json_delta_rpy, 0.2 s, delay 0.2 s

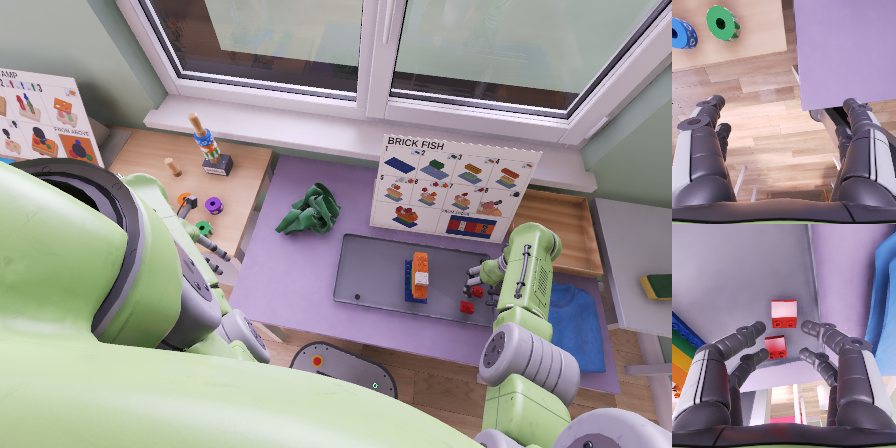R 445 -274 51, -17 2 -99, -8 -100 0, 38, tips 18 -27 147, 18 27 146, -18 26 146, -18 -26 147. L 234 445 197, 0 0 -100, 0 -100 0, 126, tips 18 74 147, 18 -74 147, -18 -74 147, -18 74 147. Base. Camera 92 23 895, 43 16 -89, 35 -94 0

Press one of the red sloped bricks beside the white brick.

{"right": {"position": {"x": 0.1, "y": 0.0, "z": -9.3}}}
